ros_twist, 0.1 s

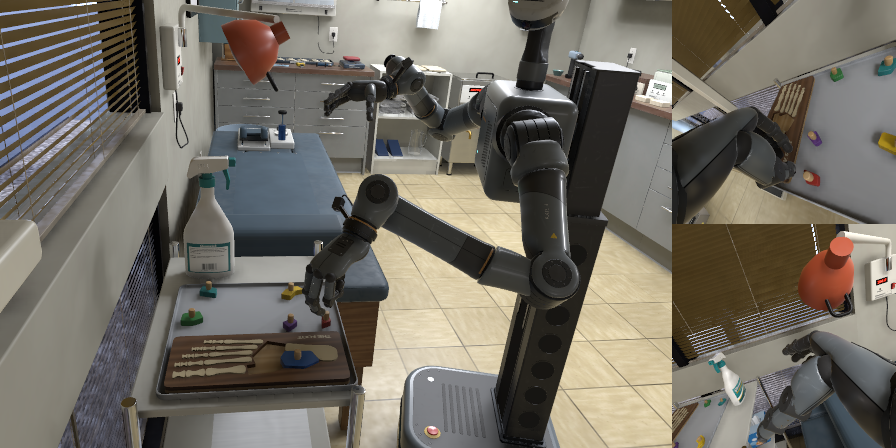R 479 -46 1131, 24 81 -54, 97 -18 17, 96, tips 17 -13 122, 29 106 124, 6 107 125, -18 107 121. L 442 505 886, 4 3 -100, -55 -84 -5, 13, tips 17 -32 123, 25 -61 125, 6 -62 125, -13 -40 66. Camera 333 1336 1414, 10 -91 -40, -99 -14 6

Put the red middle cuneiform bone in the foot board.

right_twist: {linear: {x: 0.000, y: 0.000, z: 0.000}, angular: {x: 0.00, y: 0.00, z: 0.00}}
right_gripper: {position: 0.096}
right_thumb: {thumb_x: 0.000, thumb_y: 0.000, thumb_z: 0.000}
right_index: {index_x: 0.000, index_y: 0.000, index_z: 0.000}
right_middle: {middle_x: 0.000, middle_y: 0.000, middle_z: 0.000}
right_ring: {ring_x: 0.000, ring_y: 0.000, ring_z: 0.000}
left_twist: {linear: {x: -0.012, y: -0.070, z: -0.031}, angular: {x: -0.04, y: 0.04, z: 0.36}}
left_gripper: {position: 0.014}
left_thumb: {thumb_x: 0.000, thumb_y: 0.000, thumb_z: 0.000}
left_index: {index_x: 0.000, index_y: 0.000, index_z: 0.000}
left_middle: {middle_x: 0.000, middle_y: 0.000, middle_z: 0.000}
left_ring: {ring_x: 0.000, ring_y: 0.000, ring_z: 0.000}
